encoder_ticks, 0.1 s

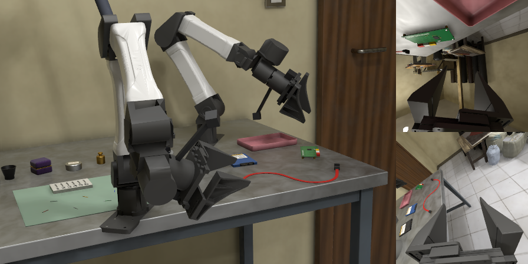R joints -57 -3 138 59 27 93, 312 -370 129, 68 59 -44, 50 -81 -30, 75. L joints 9 -31 149 6 98 -11, 366 285 98, 83 1 -56, 14 96 24, 63. Camera 544 -1372 457, -28 93 -24, 96 28 -4
1404,2016,3615,2725,2354,3110,75,2148,1698,3742,2119,3163,1922,63

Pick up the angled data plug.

1404,2016,3615,2725,2354,3110,75,2228,1786,3688,2119,3235,1999,51
